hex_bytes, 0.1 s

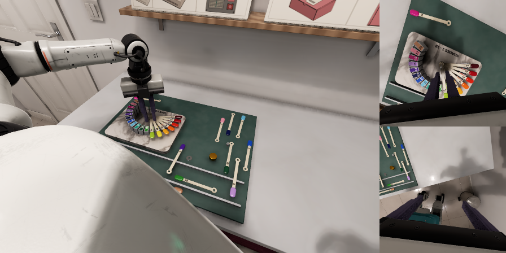R 286 200 1, 0 100 0, 73 0 -69, 128. L -152 442 473, 0 100 0, 98 0 22, 18. Base. Camera 501, 0 72 69, 100 0 0

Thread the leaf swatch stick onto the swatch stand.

8008008008008008000007B48247C27FF801898DC2800800800
